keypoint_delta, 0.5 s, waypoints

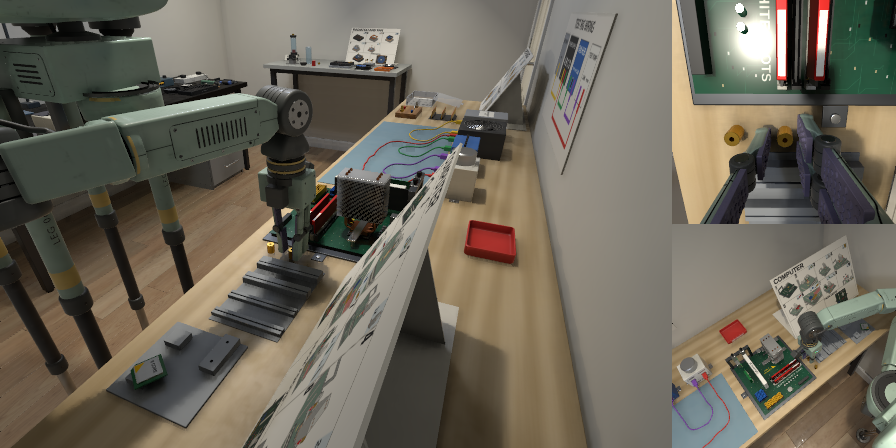R -81 381 570, 0 100 0, 93 0 -38, 24. Base. Camera 410, 0 51 86, 100 -1 0

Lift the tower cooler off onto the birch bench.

R510425505451500521552500478
